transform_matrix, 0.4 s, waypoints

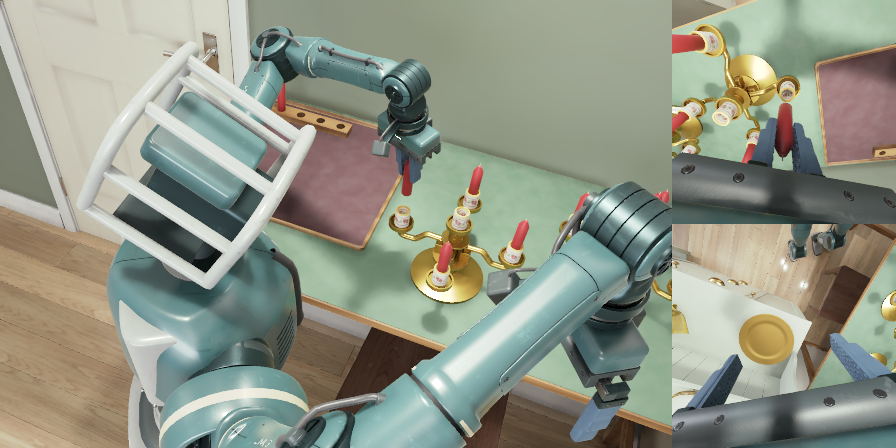R 372 -304 473, 0 0 -100, 0 100 0, 110. L 413 270 243, 17 7 -98, -49 87 -2, 19. Base. Camera 58 -603 1040, 17 68 -71, 98 -20 4
right matrix: -1.000 0.000 0.000 0.372 0.000 1.000 0.000 -0.304 0.000 0.000 -1.000 0.473; gripper: 0.110
left matrix: -0.858 -0.486 0.169 0.413 -0.481 0.874 0.069 0.270 -0.181 -0.022 -0.983 0.243; gripper: 0.019
base: 0.000 0.000 0.000

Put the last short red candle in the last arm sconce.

right matrix: -1.000 0.000 0.000 0.372 0.000 1.000 0.000 -0.305 0.000 0.000 -1.000 0.473
left matrix: -0.858 -0.485 0.168 0.413 -0.481 0.874 0.070 0.271 -0.181 -0.021 -0.983 0.228; gripper: 0.014
